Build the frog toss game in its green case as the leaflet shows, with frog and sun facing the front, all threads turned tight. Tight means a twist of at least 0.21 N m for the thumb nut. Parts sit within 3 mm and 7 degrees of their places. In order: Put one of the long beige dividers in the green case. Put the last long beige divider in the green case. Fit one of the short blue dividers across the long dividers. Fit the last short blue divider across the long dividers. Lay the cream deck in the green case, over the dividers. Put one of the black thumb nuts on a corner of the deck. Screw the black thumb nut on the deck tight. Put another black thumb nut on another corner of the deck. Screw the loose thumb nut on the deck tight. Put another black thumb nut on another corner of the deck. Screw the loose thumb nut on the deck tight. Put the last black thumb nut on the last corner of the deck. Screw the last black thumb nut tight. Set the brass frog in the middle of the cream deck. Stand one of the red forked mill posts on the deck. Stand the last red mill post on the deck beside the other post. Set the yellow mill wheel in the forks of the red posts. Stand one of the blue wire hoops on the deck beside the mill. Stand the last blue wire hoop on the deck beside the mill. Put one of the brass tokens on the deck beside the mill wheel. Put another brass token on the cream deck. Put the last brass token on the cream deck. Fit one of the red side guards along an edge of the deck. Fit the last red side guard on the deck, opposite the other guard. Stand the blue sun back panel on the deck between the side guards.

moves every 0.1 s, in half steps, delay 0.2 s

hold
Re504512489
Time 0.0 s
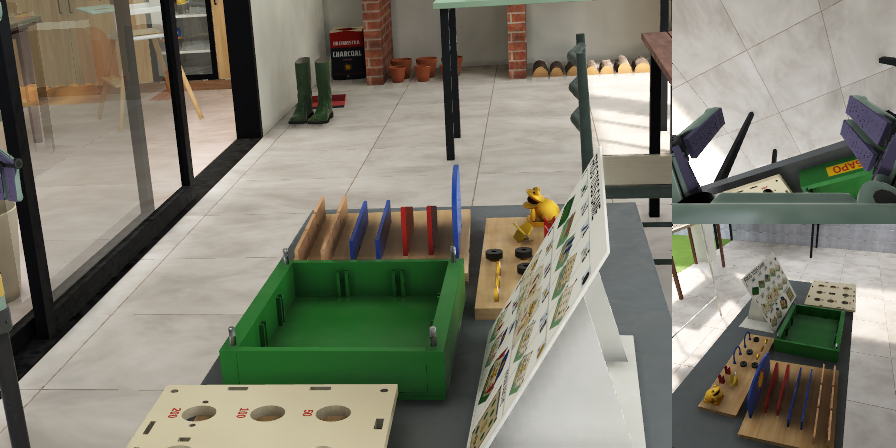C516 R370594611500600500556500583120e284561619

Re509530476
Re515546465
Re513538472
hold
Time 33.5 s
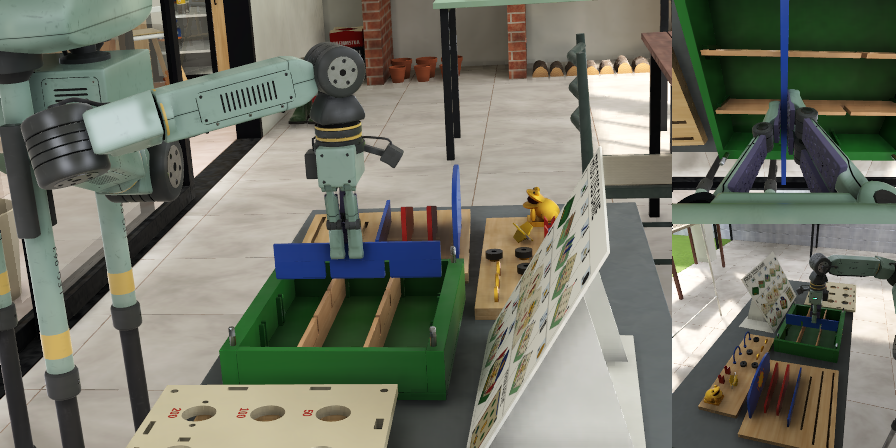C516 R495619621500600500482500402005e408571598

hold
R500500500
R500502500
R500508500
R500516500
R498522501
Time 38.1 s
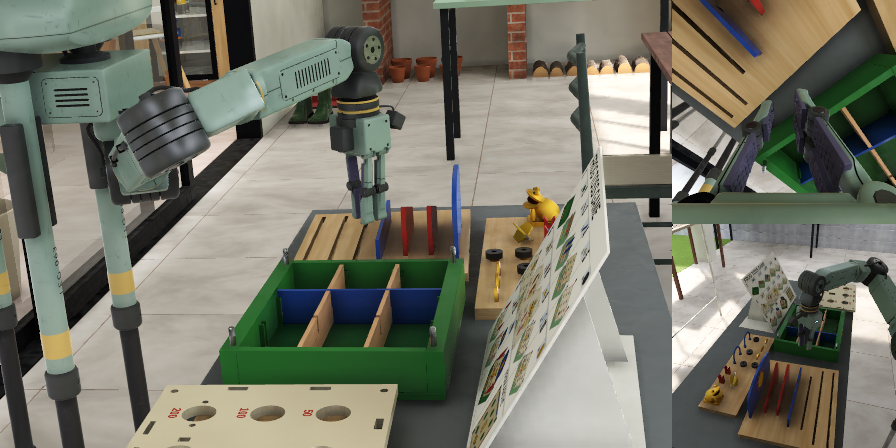C516 R503618668500600500566500425022e441569603

R517500594500460500500
R518502597500460500500
R518510591500462500500
R514518579502462499500e570518547
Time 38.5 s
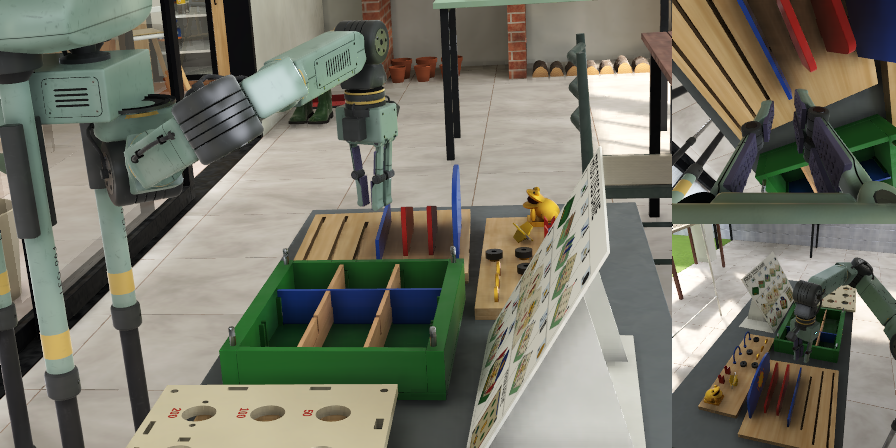C516 R506618687500600500585500447022e458568611

R511528563502462499500e556526536
R508534541502464499500
R503536521502472499500
R501534506500482500500
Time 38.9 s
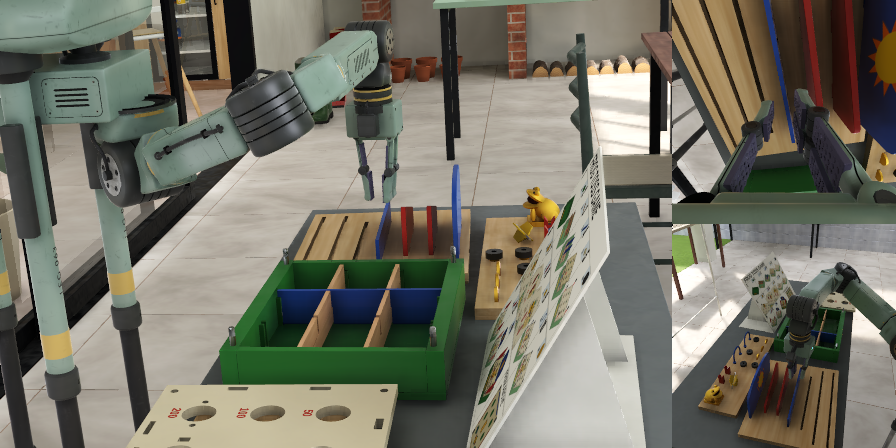C516 R509622704500600499596500472022e473570621

R500522500500490500500
hold
hold
hold
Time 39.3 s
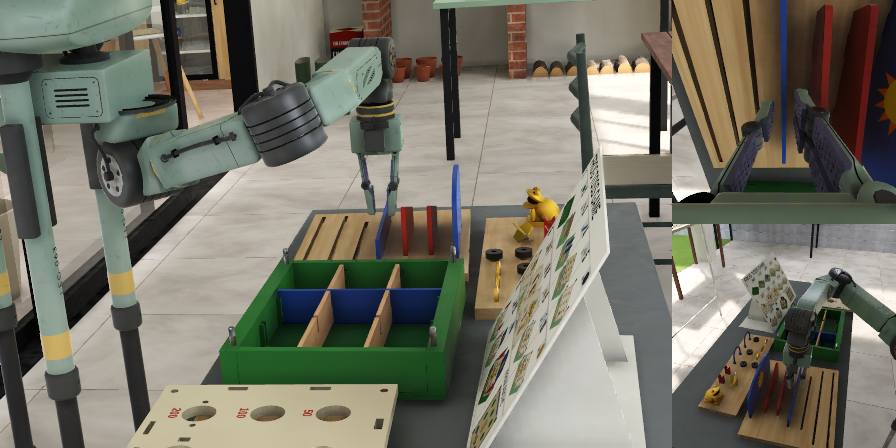C516 R509628706500600500599500487022e477574623

R500520500
R500538500
R500542500
R498532501
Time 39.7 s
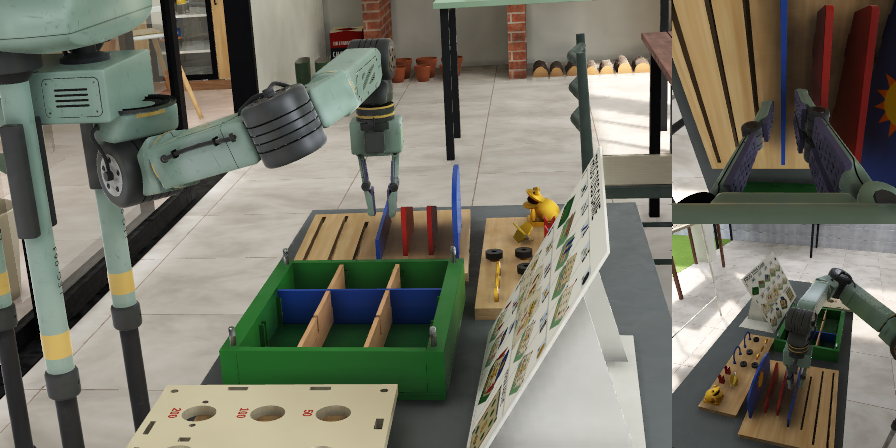C516 R509630706500600500599500488022e477575622

R500518500
hold
hold
R500498500500500500478
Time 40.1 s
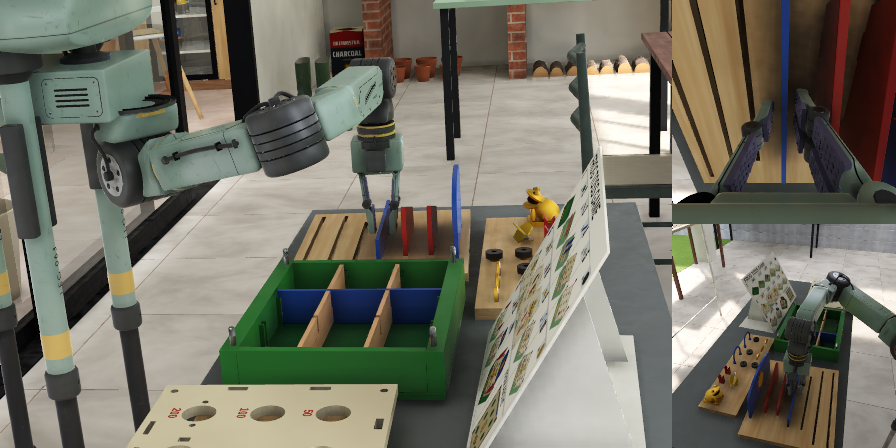C516 R509637706500600500599500488022e477578622

hold
hold
hold
hold
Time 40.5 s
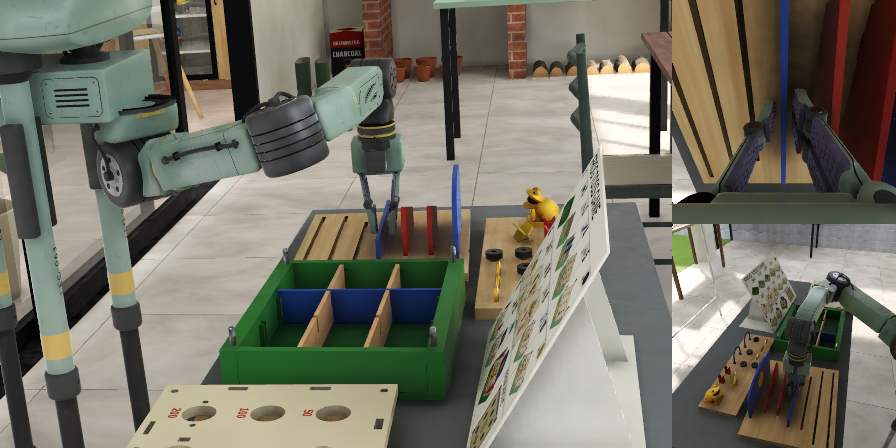C516 R509636706500600500599500488015e477578622

hold
hold
hold
hold
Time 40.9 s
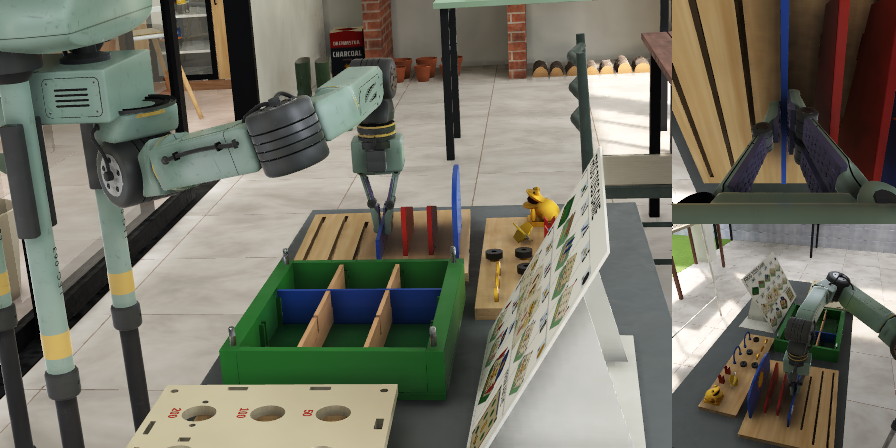C516 R509636706500600500599500488005e477578622

hold
R500482500
R500462500
R499452498
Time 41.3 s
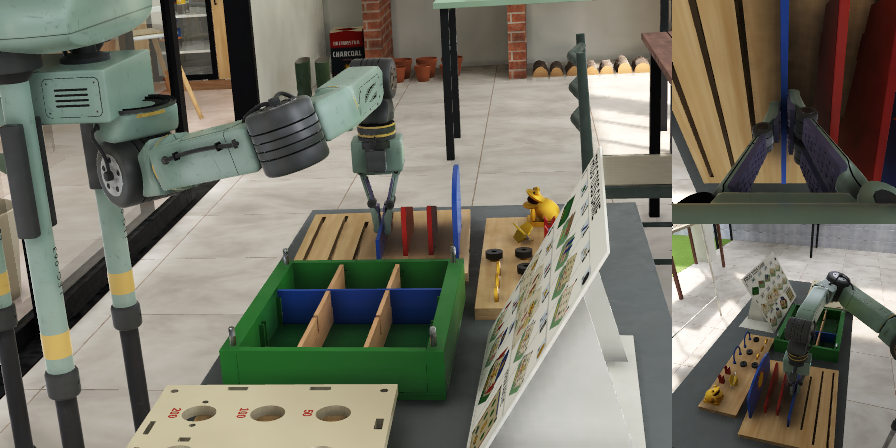C516 R509636706500600500599500488005e477578622

R499454498
R500472500
hold
R500500500
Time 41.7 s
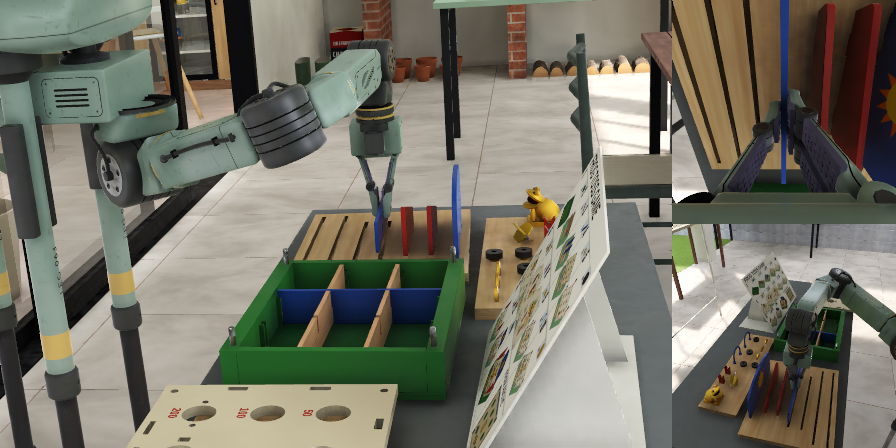C516 R509628706500600500599500488005e476574622

hold
R500496500500502500500
R500478500500508500500
R499458498500516500500
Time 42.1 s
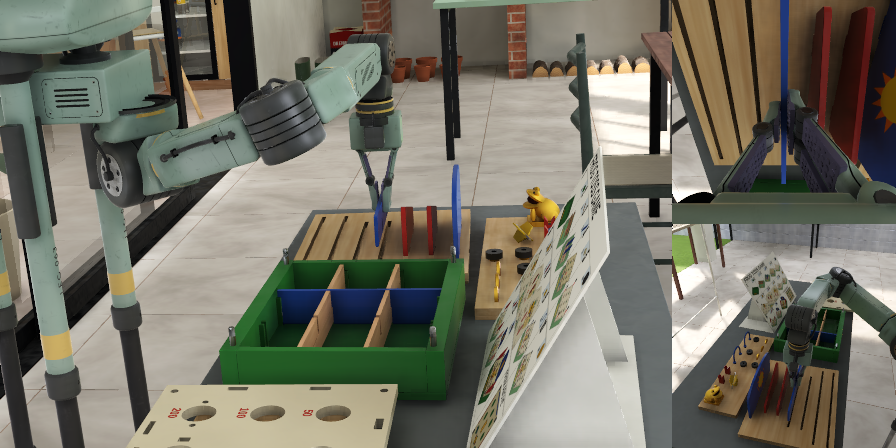C516 R509626706500600500599500487005e476573623

R498446490500526500500
R497448479500534500500
R495452460500538500500
R489462441501538502500
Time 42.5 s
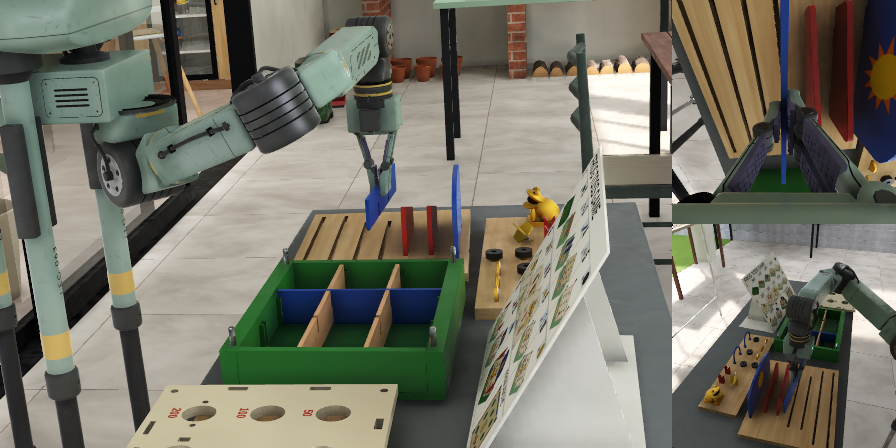C516 R509619706500600500597500477005e474569623

R486472421501538502500
R484480404500538500500
R481490392498536501500
R480496388498534501500
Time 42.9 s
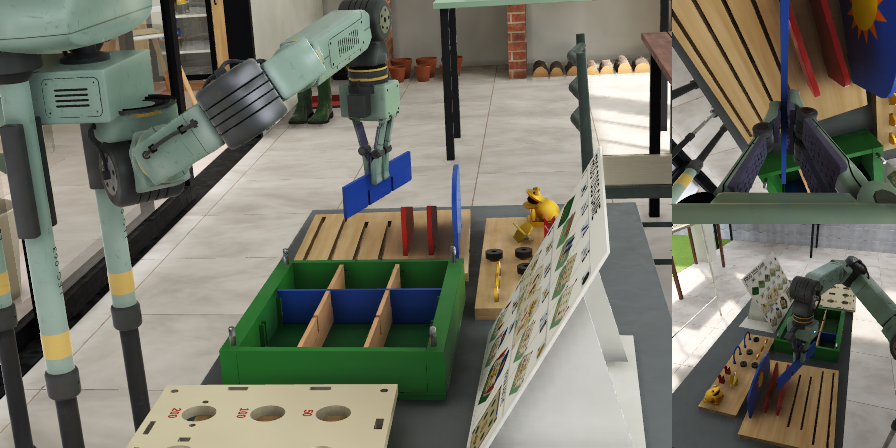C516 R507611694500600500587500451005e464565616

R480502388498534501500
R481502392500536500500
R481504392500538500500
R480504390498538501500
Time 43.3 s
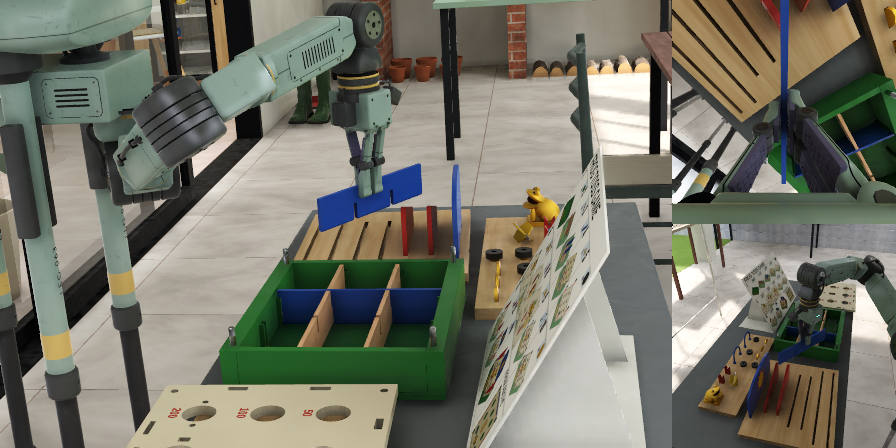C516 R503610671500600500571500430005e444567605

R480504390498538501500
R481502388498538501500
R480504390498538501500
R481504392498538501500
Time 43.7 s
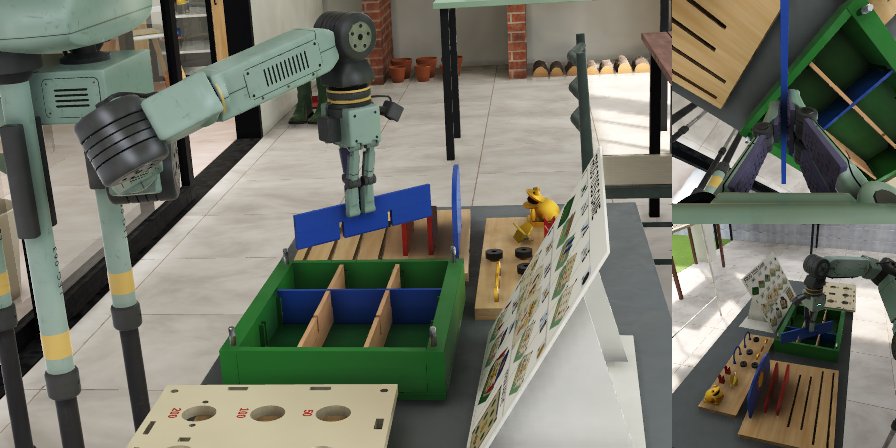C516 R498610645500600500546500411005e426570599

R480504390500540500500e435492503
R480502390500540500500e439478510
R480502390497538499500e450482510
R482506394497534499500e462498504
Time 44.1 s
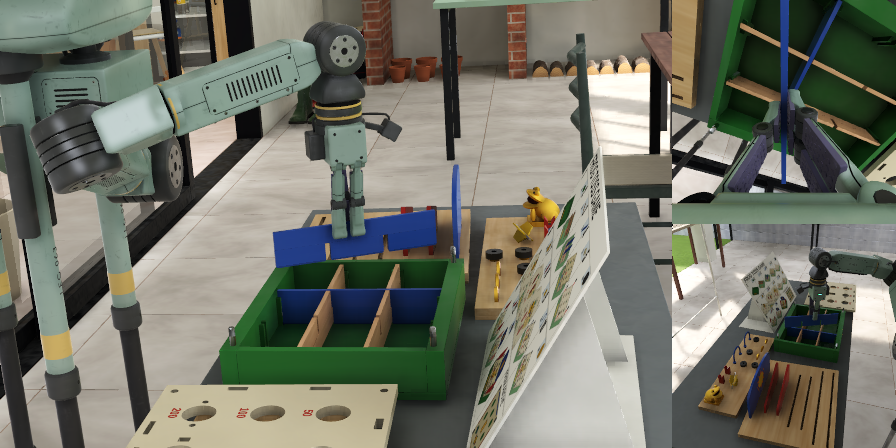C516 R495611625500600501523501403005e412572598

R484516402498536501500
R487526420500534500500
R494532452498526501500
R497532479497518499500
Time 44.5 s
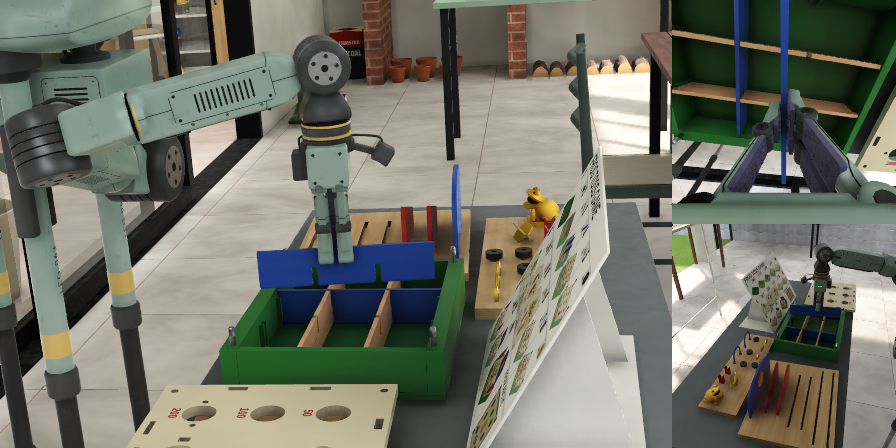C516 R491614600500600501493501400005e403571599

R501518497
R500506500500502500500
hold
R501500502
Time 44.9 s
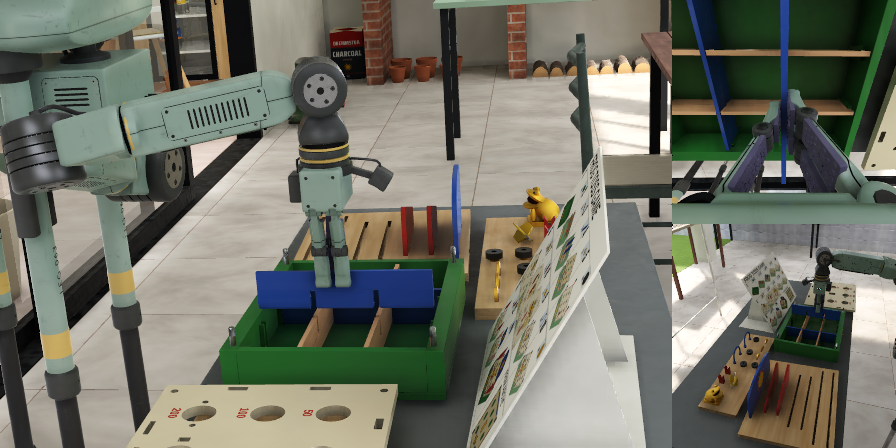C516 R490619596500600500482500402005e401573598

hold
hold
R500508500
R500516500
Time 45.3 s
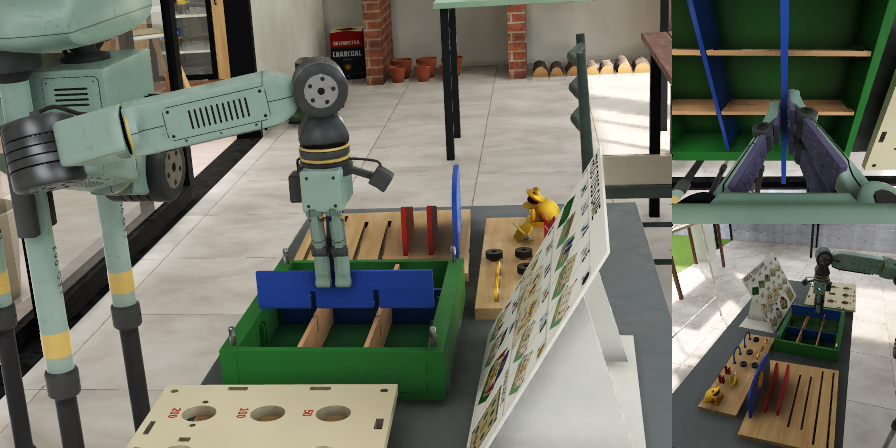C516 R490619596500600500482500402005e401573598

R500522500
R500524500
R499526498
R499528498
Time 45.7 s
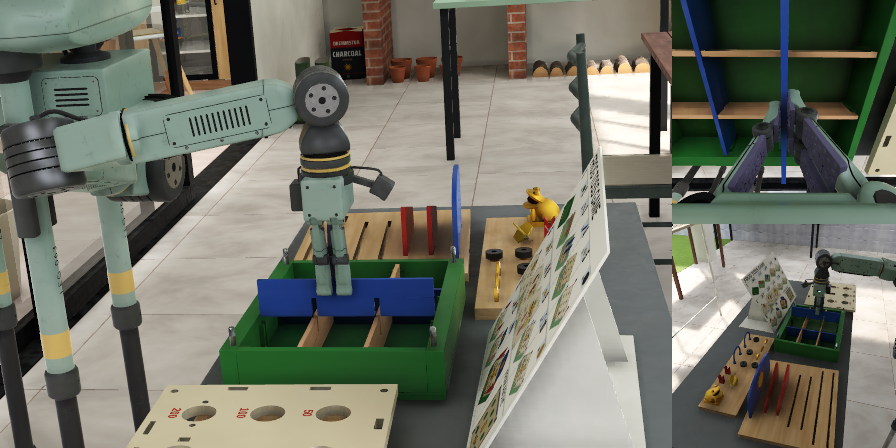C516 R490622596500600500482500402005e401574598

R499528498
R500526500
R500528500
R500532500
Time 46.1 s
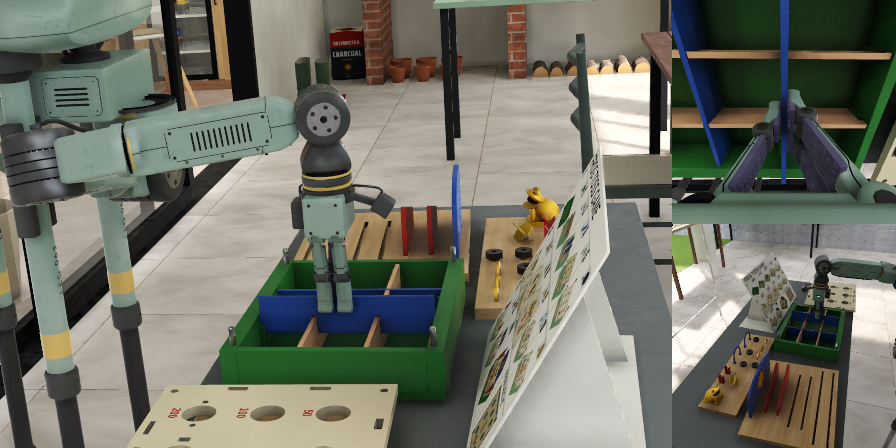C516 R490628596500600500482500402005e400577597

R500530500
R500524500
R500512500
hold
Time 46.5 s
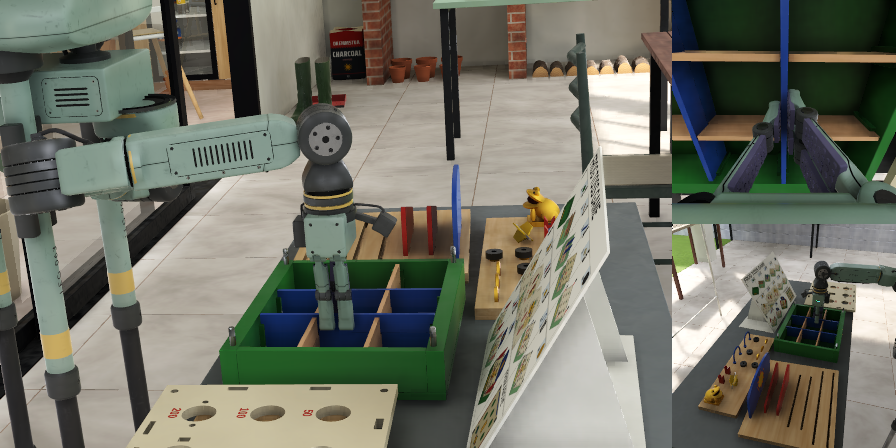C516 R490634596500600500482500402005e400580597

hold
R500504500500502500512
hold
R500504500
hold
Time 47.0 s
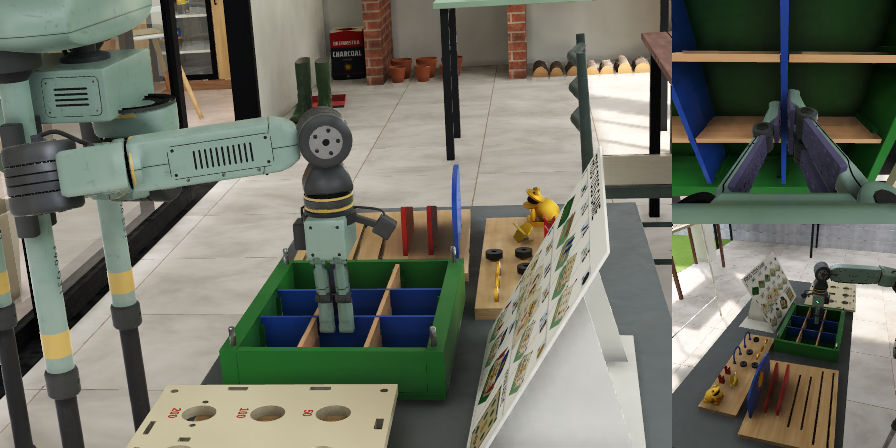C516 R490635596500600500482500402006e400580596

hold
hold
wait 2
R500476500
R500454500500502500540
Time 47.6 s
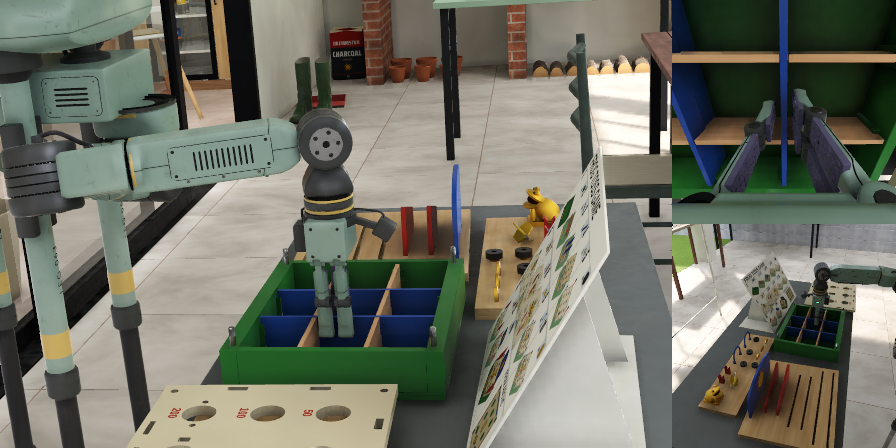C516 R490635596500600500481500402018e400580596

R497440497500514500500
R493442490500528500500
R484450474500536500500
R472464458500538500500
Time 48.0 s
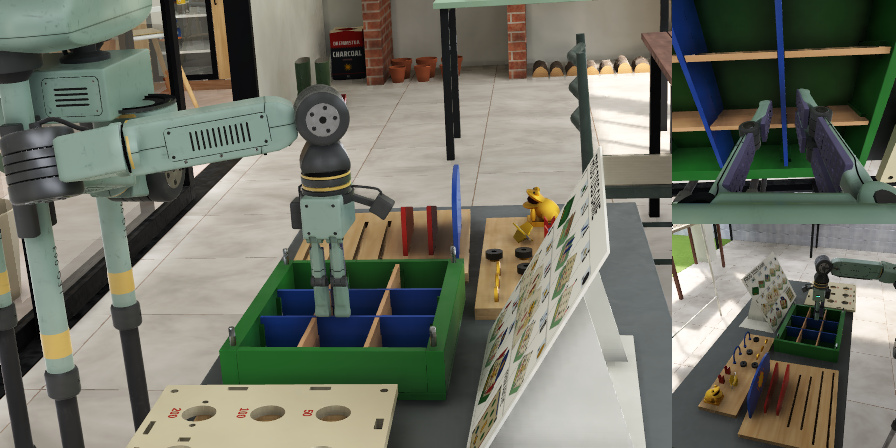C516 R490626595500600500475500403030e400576597

R459476440502536499500
R447484423500538500500
R443494418500536500500
R442500417500536500500
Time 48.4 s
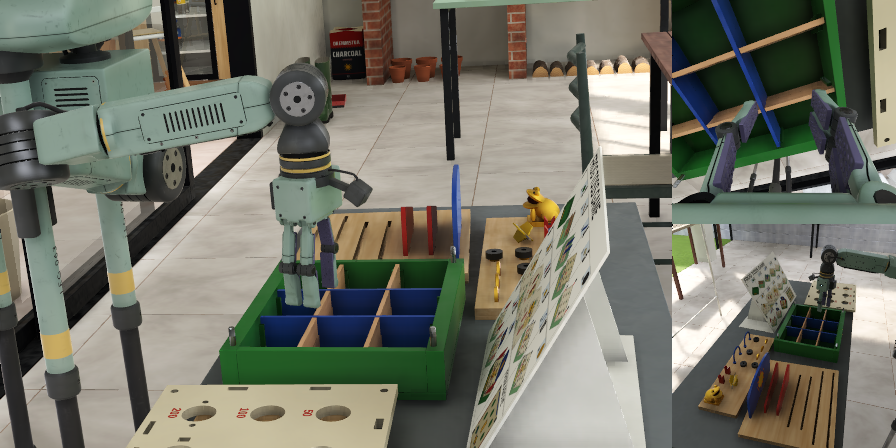C516 R484619587500600500453500412058e396572600

R444504416500536500500
R445504418498536501500
R445504419498536501500
R445502419498538501500
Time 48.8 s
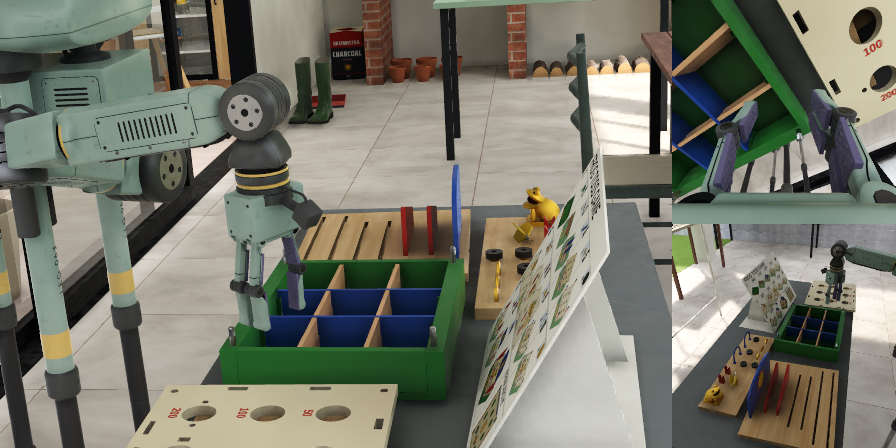C516 R472619570500600501431501428058e389572601

R445504418498538501500
R446504421498536501500
R445504419500538500500
R445502419500538500500
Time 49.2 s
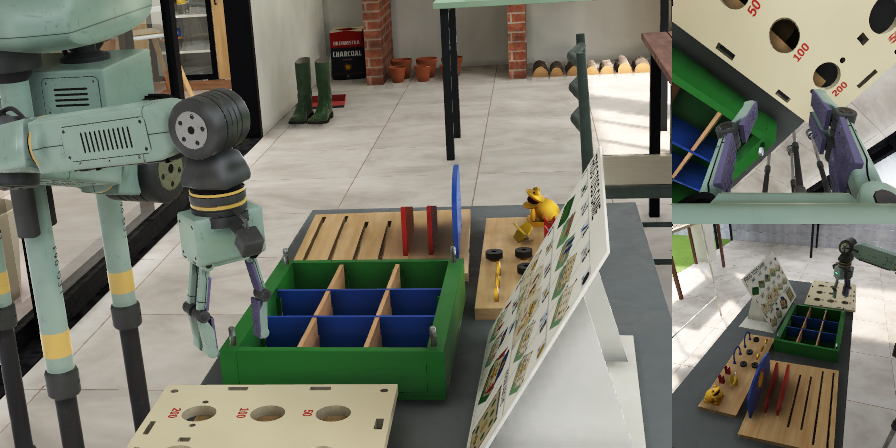C516 R459619550500600500412500452058e386572602

R445504418498536501500
R445506418498534501500
R445512419498536501500
R448520425498538501500
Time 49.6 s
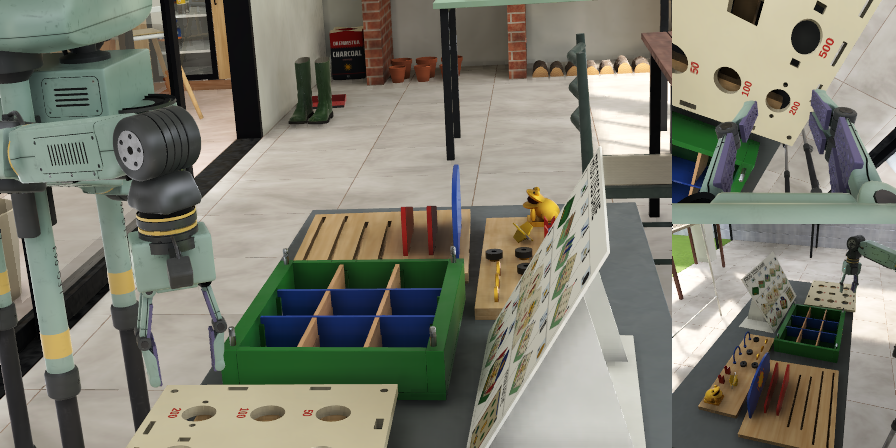C516 R447620533500600501403500477058e389574601

R460530441498536501500
R475536459498534501500
R488538479498526501500
R498536492498518501500
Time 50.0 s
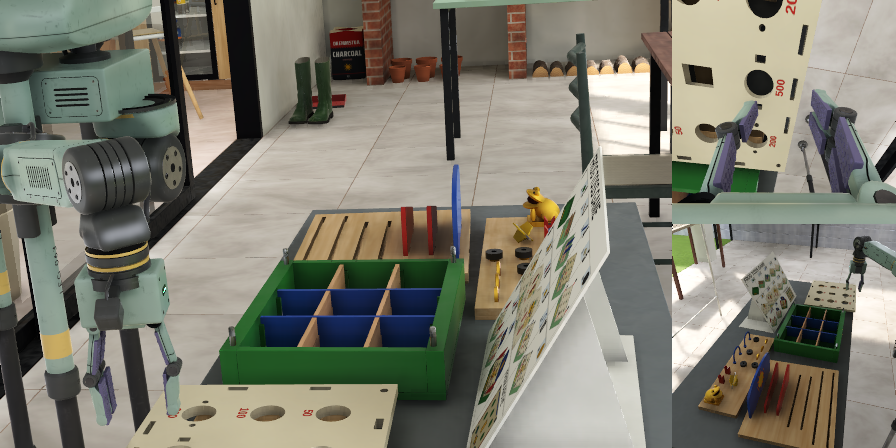C516 R437625519500600501400500504058e395577598

R500522500
R500508500
hold
hold
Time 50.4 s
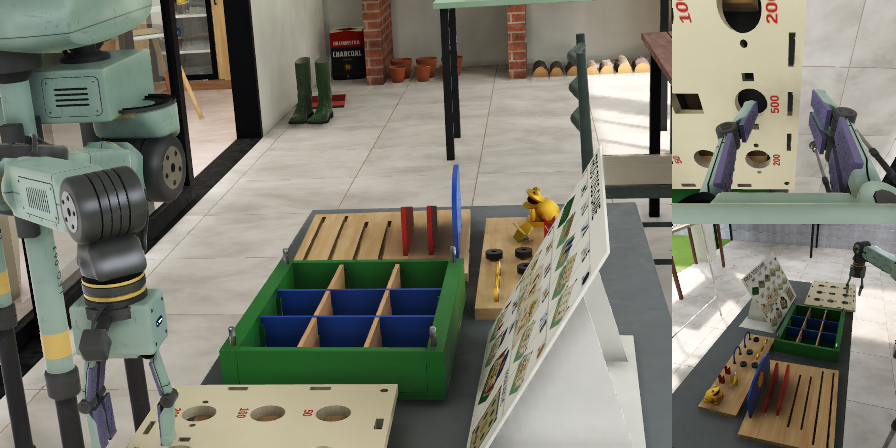C516 R436631517500600500401500515058e396580597

R503516501
R503528503
R503532503
R501522502
R500512500
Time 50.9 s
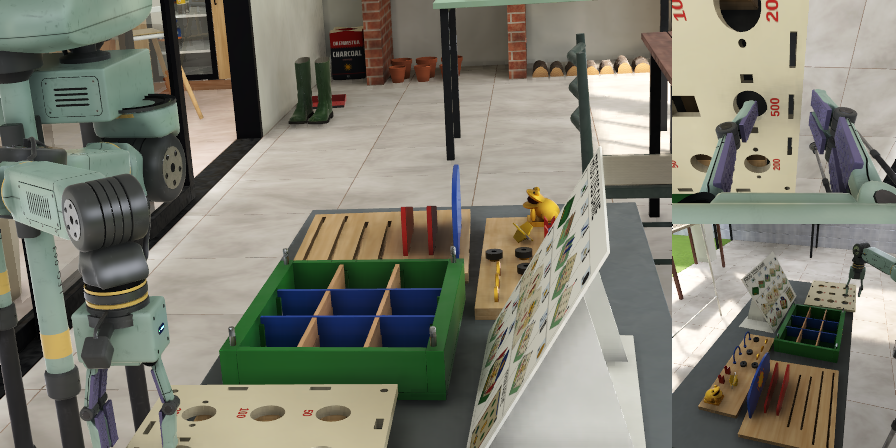C516 R437634518500600500401500515058e395582597

hold
hold
R500500500500500500460
R500500500500500500460
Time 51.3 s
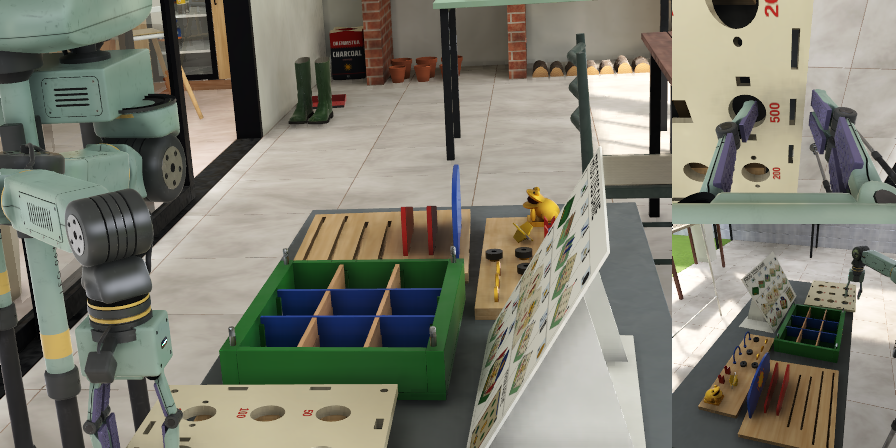C516 R437637518500600500401500515058e394583597

R500500500500500500460
R500500500500500500460
R500500500500500500460
R500500500500500500490
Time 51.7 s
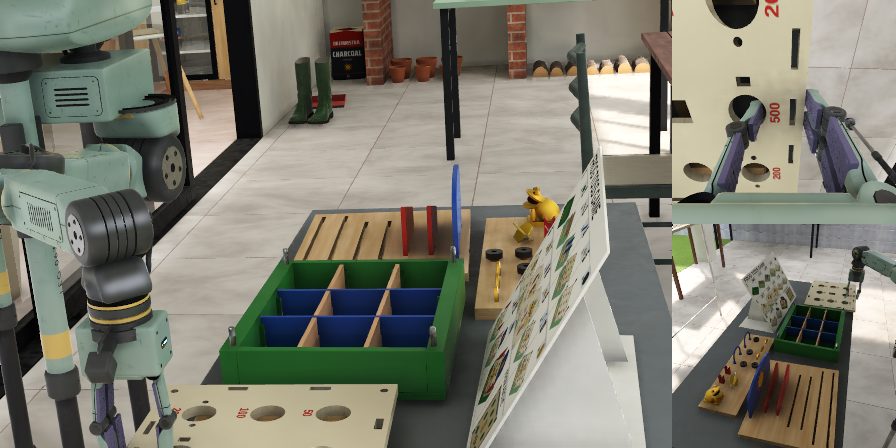C516 R437637518500600500401500515041e394583597

R500500500500502500490
R500500500500502500490
hold
hold
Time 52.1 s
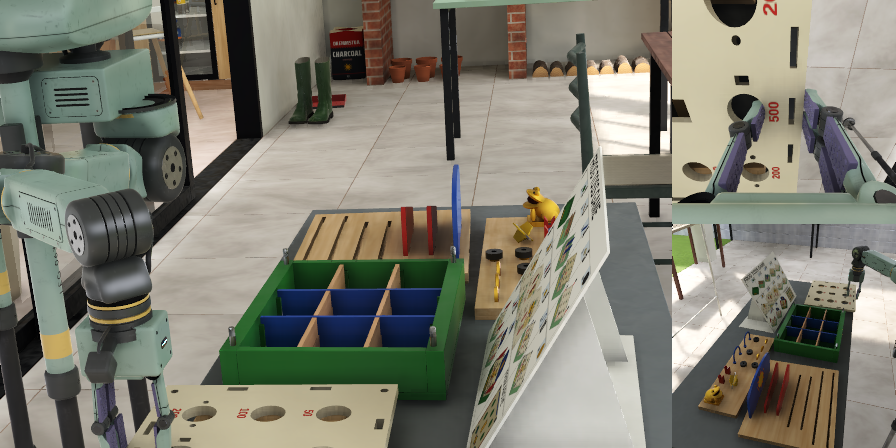C516 R437637518500600500401500515040e394583597

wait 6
R499488498
R499474498
R500460500499500498500
R501458502
R500468500499500494500
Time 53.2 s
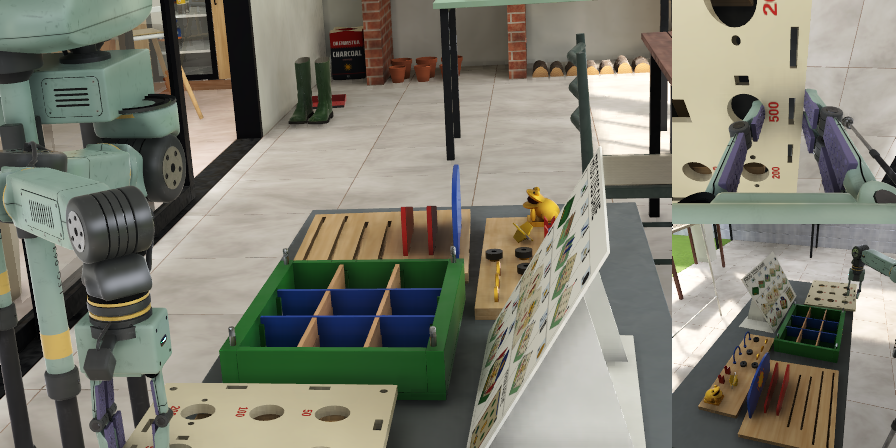C516 R436636518498600500401498515040e396582597

R502484499499500494500
hold
hold
R501476502
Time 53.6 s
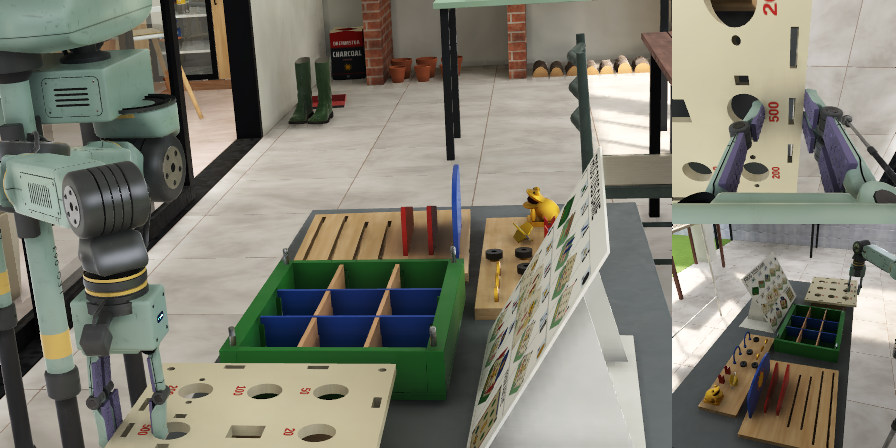C516 R436629518499600500401499515040e396579597

R502454510499500494500
R514440535
R523442564499502494500
R532456584
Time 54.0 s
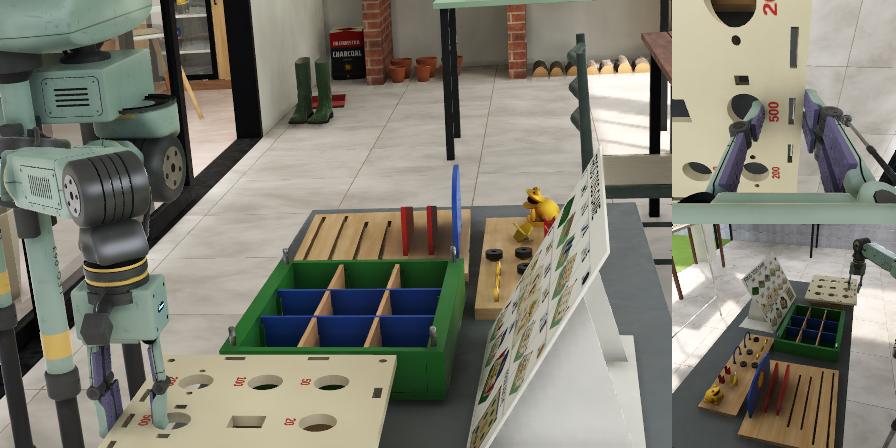C516 R437625518499600500401499515040e396577598

R536472593
R540484601
R539490599e462490518
R539492599e468492517
